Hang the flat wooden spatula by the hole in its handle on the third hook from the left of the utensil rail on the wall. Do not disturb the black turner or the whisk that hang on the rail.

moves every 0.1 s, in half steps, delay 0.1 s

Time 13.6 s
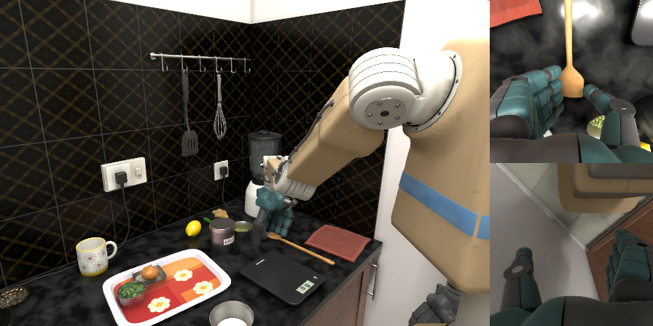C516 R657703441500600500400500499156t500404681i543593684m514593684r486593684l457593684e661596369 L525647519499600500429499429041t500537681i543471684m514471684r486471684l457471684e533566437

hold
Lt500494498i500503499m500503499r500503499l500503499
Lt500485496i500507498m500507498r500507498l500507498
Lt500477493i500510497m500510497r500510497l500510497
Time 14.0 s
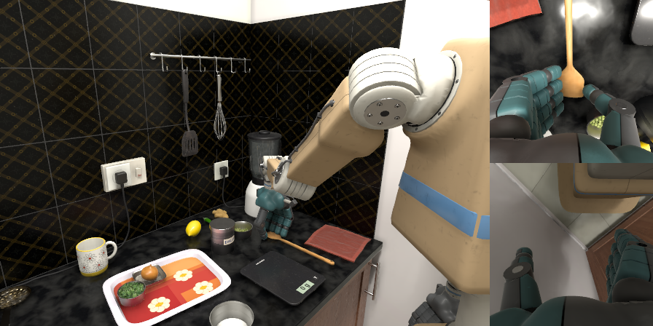C516 R657703441500600500400500499156t500404681i543593684m514593684r486593684l457593684e661596369 L525647519499600499429499429039t500536680i543471684m514471684r486471684l457471684e533566437

Lt500475492i500511497m500512497r500512497l500511497
Ll500512497
Lt500482494i500509498m500509498r500509498l500509498
hold
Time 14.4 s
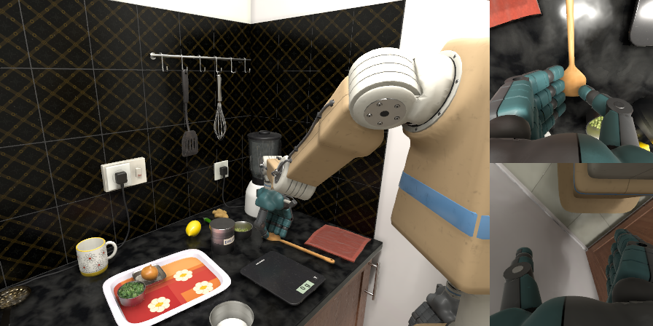C516 R657703441500600500400500499156t500404681i543593684m514593684r486593684l457593684e661596369 L525647519499600499429498429026t500528678i543476683m514476683r486476683l457476683e533565438

hold
hold
R502488499e502490507 L501490494e505486505
R500470498e502474507 L501474494e505470505
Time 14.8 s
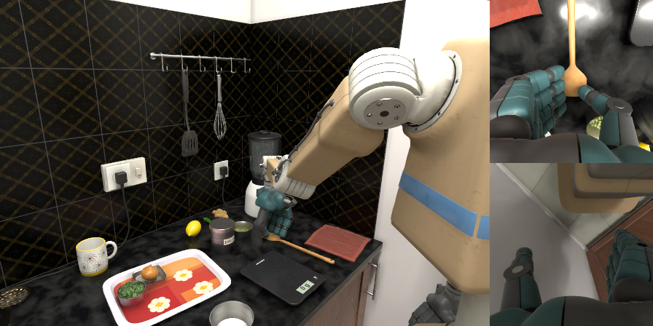C516 R658702441500600500400500499156t500404681i543593684m514593684r486593684l457593684e661595369 L525647518499600498429498429023t500526678i543477683m514477683r486477683l457477683e533565438

R500456498e501462506 L503456497e505456505
R500454498e501458506 L505448495e502452507
R502458499e504460509 L503454495t500490497i500506499m500506499r500506499l500506499e504452509
R502468499e505464514 L503466495t500511506i500496502m500496502r500496502l500496502e505452512
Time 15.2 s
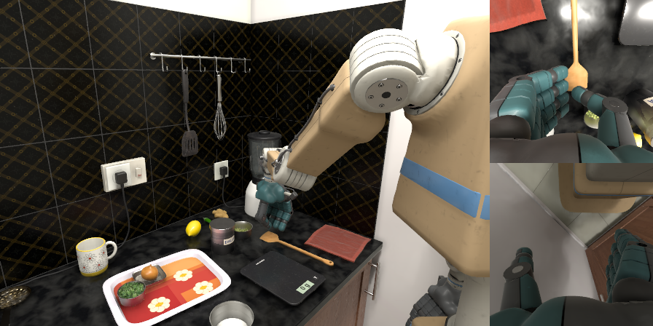C516 R657693441500600500400500499156t500404681i543593684m514593684r486593684l457593684e661586368 L525638518499600499429498429002t500512673i543484681m514484681r486484681l457484681e533557437

R502510499e506500516 L503506497t500509507i500499503m500499503r500499503l500499503e507486514
Re499528504 Lt500508506i500499502m500499502r500499502l500499502e502520509
Lt500502503i500502501m500502501r500502501l500502501
R498490500 Lt500499501i500504500m500504500r500504500l500504500
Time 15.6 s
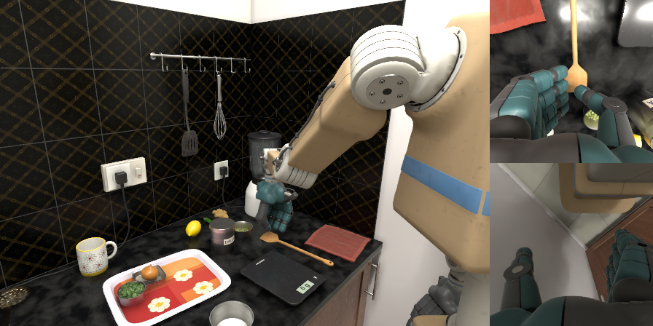C516 R658694441500600500400500499156t500404681i543593684m514593684r486593684l457593684e661588368 L525639518499600498429498429011t500520679i543484683m514484683r486484683l457484683e533559437

Lt500497501i500504500m500504500r500504500l500504500
Lt500497501i500504500m500504500r500504500l500504500
R502498500 Lt500496500i500504500m500504500r500504500l500504500
Lt500496500i500504500m500504500r500504500l500504500
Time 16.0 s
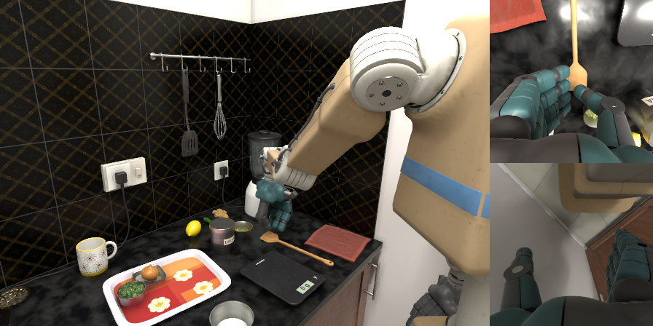C516 R657694441500600500400500499156t500404681i543593684m514593684r486593684l457593684e661588368 L525639518499600498429498429004t500518680i543488683m514488683r486488683l457488683e533559437

Lt500502500i500495500m500495500r500495500l500495500
L501496494t500509500i500488500m500488500r500488500l500488500
L500498492t500515500i500486500m500486500r500486500l500486500
L498498489500498500500t500519500i500485500m500485500r500485500l500485500
